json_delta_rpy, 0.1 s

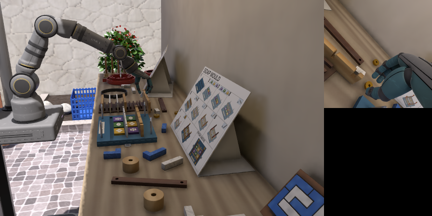R 572 35 124, -1 1 -100, 100 0 -1, 20, tips 13 23 105, 18 56 106, 3 56 105. Base. Camera 420 -1305 490, 17 93 -32, 98 -18 0

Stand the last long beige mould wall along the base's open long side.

{"arm": {"position": {"x": 5.5, "y": 22.9, "z": -0.7}}}
